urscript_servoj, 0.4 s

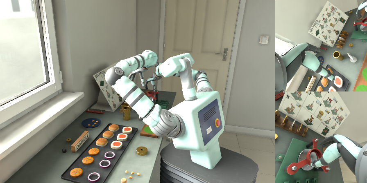R joints 86 84 -48 111 100 -93 81, 593 -288 933, 0 0 -100, 100 -5 0, 62, tips 12 2 105, 18 77 106, 3 77 106. L joints 145 53 -77 108 133 -114 125, 467 15 1087, 0 0 -100, -100 0 0, 81, tips 13 10 103, 18 -89 104, 3 -90 105. Torso joints 108. Base. Camera -367 996 1531, 60 -71 -36, -76 -65 1
servoj([1.5015, 1.4700, -0.8412, 1.9352, 1.7388, -1.6265, 1.4062]) # right
rq_move(58) # right
set_thumb([0.012, 0.002, 0.105]) # right
set_index([0.018, 0.077, 0.106]) # right
set_middle([0.003, 0.077, 0.106]) # right
servoj([2.5311, 0.9243, -1.3358, 1.8886, 2.3203, -1.9897, 2.1794]) # left
rq_move(0) # left
set_thumb([0.013, 0.010, 0.103]) # left
set_index([0.018, -0.089, 0.104]) # left
set_middle([0.003, -0.090, 0.105]) # left
set_torso([0.108])
set_base([0.000, 0.000, 0.0000])

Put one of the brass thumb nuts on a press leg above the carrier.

servoj([1.4711, 1.3080, -0.8561, 1.9780, 1.6477, -1.5530, 1.3089]) # right
rq_move(38) # right
set_thumb([0.012, -0.001, 0.105]) # right
set_index([0.018, 0.080, 0.106]) # right
set_middle([0.003, 0.080, 0.106]) # right
set_base([0.000, 0.000, -0.0004])
